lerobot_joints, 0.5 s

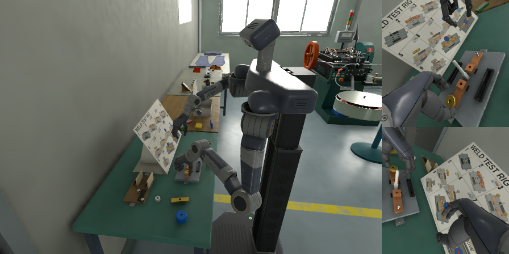R joints 82 80 -111 111 74 -38 -2, 420 -255 113, 0 0 -100, 82 57 0, 41, tips 15 19 125, 24 75 126, 6 74 125, -10 40 66, -21 39 60. L joints 63 20 -107 111 10 -68 15, 376 13 47, 0 0 -100, -82 58 0, 47, tips 15 -15 125, 23 -76 125, 7 -76 125, -10 -40 66, -21 -39 59. Torso joints 622. Base. Camera 279 915 805, 6 -88 -47, -100 -6 -2
{"right_j1.pos": 82.2, "right_j2.pos": 79.7, "right_j3.pos": -111.1, "right_j4.pos": 111.0, "right_j5.pos": 73.8, "right_j6.pos": -37.7, "right_j7.pos": -2.5, "right_grip.pos": 43, "right_thumb_x.pos": 14.9, "right_thumb_y.pos": 18.8, "right_thumb_z.pos": 124.7, "right_index_x.pos": 24.1, "right_index_y.pos": 75.0, "right_index_z.pos": 125.6, "right_middle_x.pos": 6.4, "right_middle_y.pos": 74.2, "right_middle_z.pos": 125.1, "right_ring_x.pos": -9.5, "right_ring_y.pos": 39.7, "right_ring_z.pos": 66.2, "right_little_x.pos": -21.2, "right_little_y.pos": 38.9, "right_little_z.pos": 59.8, "left_j1.pos": 63.5, "left_j2.pos": 19.7, "left_j3.pos": -107.2, "left_j4.pos": 111.3, "left_j5.pos": 10.1, "left_j6.pos": -68.4, "left_j7.pos": 15.3, "left_grip.pos": 49, "left_thumb_x.pos": 15.4, "left_thumb_y.pos": -14.7, "left_thumb_z.pos": 124.7, "left_index_x.pos": 23.4, "left_index_y.pos": -76.3, "left_index_z.pos": 125.2, "left_middle_x.pos": 6.8, "left_middle_y.pos": -76.2, "left_middle_z.pos": 125.4, "left_ring_x.pos": -9.5, "left_ring_y.pos": -40.2, "left_ring_z.pos": 65.8, "left_little_x.pos": -21.2, "left_little_y.pos": -38.9, "left_little_z.pos": 59.5, "t1.pos": 621.9, "forward.pos": 0.0, "left.pos": 0.0, "turn_left.pos": 0.0}

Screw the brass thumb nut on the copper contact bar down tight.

{"right_j1.pos": 82.3, "right_j2.pos": 79.8, "right_j3.pos": -111.1, "right_j4.pos": 111.1, "right_j5.pos": 73.9, "right_j6.pos": -37.7, "right_j7.pos": -2.6, "right_grip.pos": 43, "right_thumb_x.pos": 14.5, "right_thumb_y.pos": 18.5, "right_thumb_z.pos": 124.7, "right_index_x.pos": 24.1, "right_index_y.pos": 75.1, "right_index_z.pos": 125.5, "right_middle_x.pos": 6.3, "right_middle_y.pos": 74.5, "right_middle_z.pos": 125.9, "right_ring_x.pos": -9.6, "right_ring_y.pos": 39.7, "right_ring_z.pos": 66.4, "right_little_x.pos": -21.0, "right_little_y.pos": 38.9, "right_little_z.pos": 59.8, "left_j1.pos": 43.8, "left_j2.pos": 17.6, "left_j3.pos": -87.7, "left_j4.pos": 105.3, "left_j5.pos": 9.4, "left_j6.pos": -68.6, "left_j7.pos": 14.2, "left_grip.pos": 43, "left_thumb_x.pos": 15.7, "left_thumb_y.pos": -20.5, "left_thumb_z.pos": 124.0, "left_index_x.pos": 23.4, "left_index_y.pos": -76.1, "left_index_z.pos": 125.2, "left_middle_x.pos": 6.7, "left_middle_y.pos": -76.6, "left_middle_z.pos": 125.4, "left_ring_x.pos": -9.6, "left_ring_y.pos": -40.7, "left_ring_z.pos": 65.1, "left_little_x.pos": -21.0, "left_little_y.pos": -39.0, "left_little_z.pos": 59.1, "t1.pos": 621.9, "forward.pos": 0.0, "left.pos": -0.1, "turn_left.pos": 0.0}
